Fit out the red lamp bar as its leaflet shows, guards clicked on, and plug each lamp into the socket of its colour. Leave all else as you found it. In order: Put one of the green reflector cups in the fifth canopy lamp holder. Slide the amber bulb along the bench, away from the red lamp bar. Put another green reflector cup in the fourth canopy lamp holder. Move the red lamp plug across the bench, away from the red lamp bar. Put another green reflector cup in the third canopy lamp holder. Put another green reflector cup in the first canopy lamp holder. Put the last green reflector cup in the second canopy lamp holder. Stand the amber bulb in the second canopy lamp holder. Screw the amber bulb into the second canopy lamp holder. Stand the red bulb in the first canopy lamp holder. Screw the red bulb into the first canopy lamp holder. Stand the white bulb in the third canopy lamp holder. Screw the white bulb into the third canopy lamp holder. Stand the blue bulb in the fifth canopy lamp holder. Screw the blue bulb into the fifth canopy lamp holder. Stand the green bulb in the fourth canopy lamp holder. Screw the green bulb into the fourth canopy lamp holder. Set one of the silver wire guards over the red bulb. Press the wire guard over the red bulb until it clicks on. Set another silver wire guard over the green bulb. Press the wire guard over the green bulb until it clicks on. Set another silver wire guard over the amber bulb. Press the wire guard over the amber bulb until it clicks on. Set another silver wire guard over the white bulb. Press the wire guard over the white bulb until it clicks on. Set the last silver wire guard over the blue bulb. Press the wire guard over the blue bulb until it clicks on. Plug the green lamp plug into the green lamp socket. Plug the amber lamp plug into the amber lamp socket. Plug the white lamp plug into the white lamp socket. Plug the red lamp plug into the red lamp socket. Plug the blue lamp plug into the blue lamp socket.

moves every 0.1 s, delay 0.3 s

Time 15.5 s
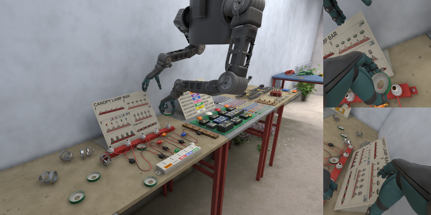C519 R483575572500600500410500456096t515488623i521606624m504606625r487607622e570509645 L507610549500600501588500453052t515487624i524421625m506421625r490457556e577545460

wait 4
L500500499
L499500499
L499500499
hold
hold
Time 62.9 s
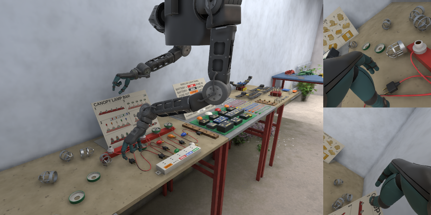C519 R433565524454581465435442451016t515525625i515569626m507544574r490540566e537510607 L459630459500600500571500570076t515499625i524408626m507408626r490460566e554547437

L494521506t499492500i500504500m500505500
L497520503t499498500i500505500
L500515501500500500500t500497500
L500510500t500497499i499505499m500503499
L500505500t500500499i500502500m500501500
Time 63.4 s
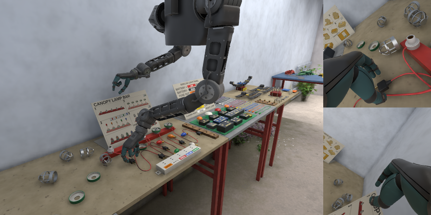C519 R433565524454581465435442451016t515525625i515569626m507544574r490540566e537510607 L457639462500600501572500569046t515483625i524422626m507423626r490460566e547547440

Lt500499500i500500499
Li500499500m500499500
Li500499500
hold
Lt500488500i500511500m500512500
Lt500487500i500512500
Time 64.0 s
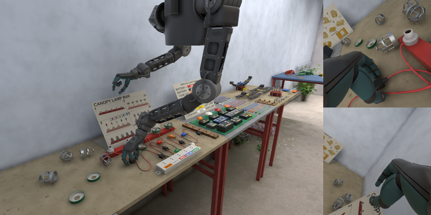C519 R433565524454581465435442451016t515525625i515569626m507544574r490540566e537510607 L457642462500600500572500569042t515482625i524425625m507425625r490460566e545547442

Lt500487500i500513500m500512500
Lt500496499i500502499m500502499
Lt501489497i499505499m499505498r500499498
Lt501480494i498510497m499510496r500500497
Lt502477493i498512497m499512496
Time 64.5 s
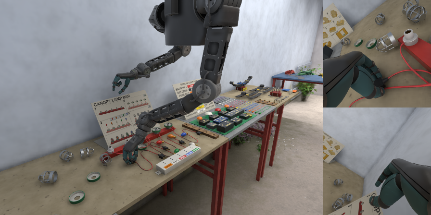C519 R433565524454581465435442451016t515525625i515569626m507544574r490540566e537510607 L457642462500600500572500569021t515472625i524436626m507435626r490460566e545547442

Lr500500497
Lm500510496r500500497
hold
Lr500500497
hold
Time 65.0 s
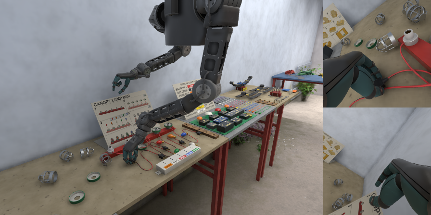C519 R433565524454581465435442451016t515525625i515569626m507544574r490540566e537510607 L457642462500600500572500569019t515470625i523436625m506437625r490460562e545547442

hold
Lr500499498
hold
L501500500
Lr500499499
hold
L500501500
Lr499499499
hold
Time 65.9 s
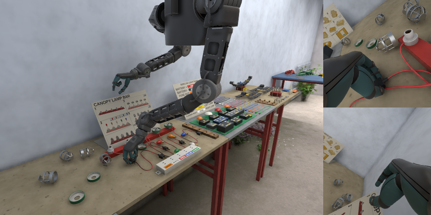C519 R433565524454581465435442451016t515525625i515569626m507544574r490540566e537510607 L457642462500600500572500569019t515470625i523436625m507437625r490458557e545547442

hold
L500497500
L500494500
L500491496500504500500
L500491491500509500500
L500492483500516500500
L499495477500521500500
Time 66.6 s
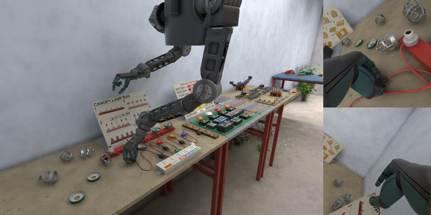C519 R433565524454581465435442451016t515525625i515569626m507544574r490540566e537510607 L457641462500600500572500569019t515470625i523437625m507437625r489457556e545547442

L498497473500524500500
L498498472500525500500e503492455
L498498472500523500500
L497499471501520500500
L496499471501515500500
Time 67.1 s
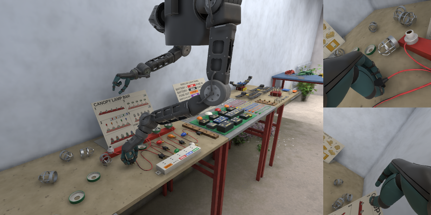C519 R433565524454581465435442451016t515525625i515569626m507544574r490540566e536510608 L457638453500600500588500547019t515470625i523436625m507437625r489457556e551546428

L495500471501512500500
L495500471500511500500
L495501470500510500500
L495500471500510500500
L495500473500509500500
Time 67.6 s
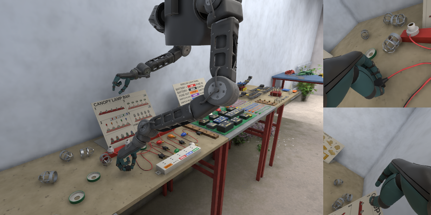C519 R433565524454581465435442451016t515525625i515569626m507544574r490540566e536510608 L455637439500600500599500516019t515470625i523436625m507437625r489457556e550541410

L496500479500507500500
L497500485501504500500
hold
L500500497500501500500
hold
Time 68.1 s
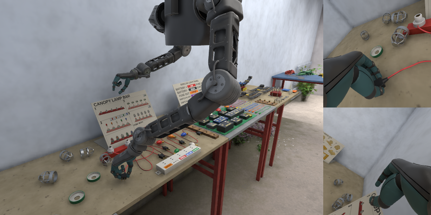C519 R433565524454581465435442451016t515525625i515569626m507544574r490540566e537510607 L453637425500600500600500500019t515470625i523436625m507437625r489457556e545535399

L500500500
hold
hold
hold
L500500501
L500500502
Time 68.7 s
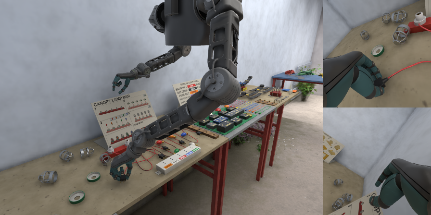C519 R433565524454581465435442451016t515525625i515569626m507544574r490540566e537510607 L453637424500600500600500498019t515470625i523436625m507437625r489457556e544534397

hold
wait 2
L500502500
L500505500
L500508500
L500510500
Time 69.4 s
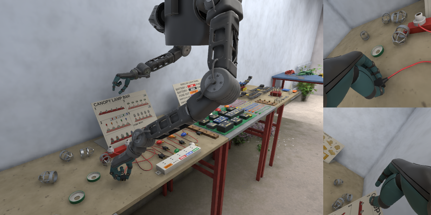C519 R433565524454581465435442451016t515525625i515569626m507544574r490540566e537510607 L452637424500600500600500498019t515470625i523436625m507437625r489457556e544534398

L500509500
L500507500
hold
hold
hold
